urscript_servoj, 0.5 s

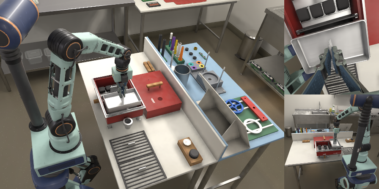R joints -8 8 21 119 -4 53 -59, 370 180 1001, 0 0 -100, 100 0 0, 5. Torso joints 338. Base. Camera 68 -723 1940, 30 65 -70, 93 -37 6
servoj([-0.1460, 0.1470, 0.3653, 2.0796, -0.0618, 0.9226, -1.0217])
rq_move(246)
set_torso([0.338])
set_base([0.000, 0.000, 0.0000])

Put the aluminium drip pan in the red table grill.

servoj([-0.1688, 0.2478, 0.3528, 2.1471, -0.1186, 0.7612, -0.9689])
rq_move(255)
